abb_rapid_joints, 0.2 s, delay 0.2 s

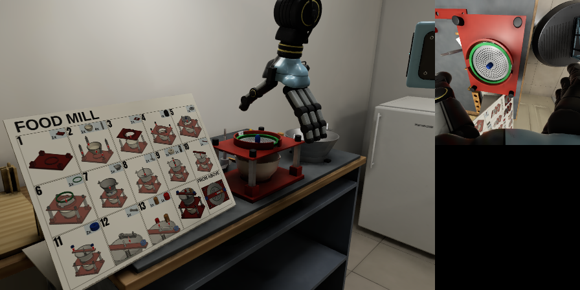R joints -21 38 -35 146 112 20 79, 457 -88 194, 15 -5 -99, -94 29 -16, 152, tips 0 -119 156, 30 118 160, 0 118 161, -30 119 160. Torso joints 686. Base. Camera 175 722 393, 47 -83 -29, -87 -50 0
MoveAbsJ [-20.6,38.0,-34.9,145.7,112.1,20.0,78.9], vmax, fine, tool0;
g_MoveTo 152.3;
Set_thumb [0.0,-118.9,156.0];
Set_index [30.3,118.3,160.2];
Set_middle [0.0,118.2,160.6];
Set_ring [-30.3,118.8,160.0];
Set_torso [686.3];
Set_base [0.0,0.0,0.0];

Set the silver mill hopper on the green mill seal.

MoveAbsJ [-10.2,41.9,-36.7,141.7,100.7,23.8,79.2], vmax, fine, tool0;
Set_thumb [0.0,-119.3,155.8];
Set_index [30.3,119.1,160.1];
Set_middle [0.0,118.6,160.3];
Set_ring [-30.3,118.9,159.8];
Set_torso [685.4];
